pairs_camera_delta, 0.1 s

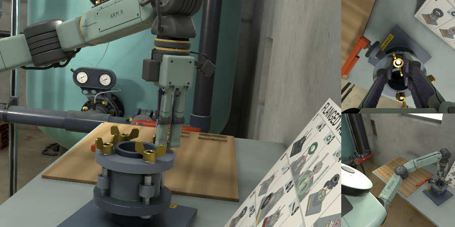R -11 40 835, -8 98 20, 39 22 -89, 20. Base. Camera 376, 8 -98 -20

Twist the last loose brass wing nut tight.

position x=+0 y=+0 z=+0 rotation rx=+0.0 ry=-0.5 rz=-0.1 grip=+16 | base forward=+0 left=+0 turn_left=+0.0
